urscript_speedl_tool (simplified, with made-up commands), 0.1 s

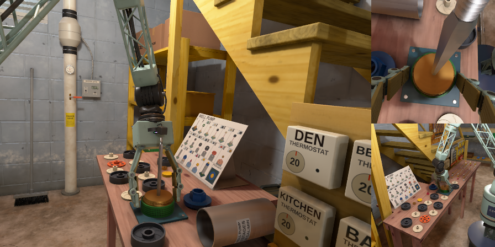R -66 347 691, 16 92 -36, -91 0 -41, 116. Camera 386, 1 15 99, 100 -7 0

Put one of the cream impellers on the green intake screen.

speedl(in_tool([-0.004, -0.001, -0.054, 0.00, 0.00, 0.00]), a=5)
rq_move(87)
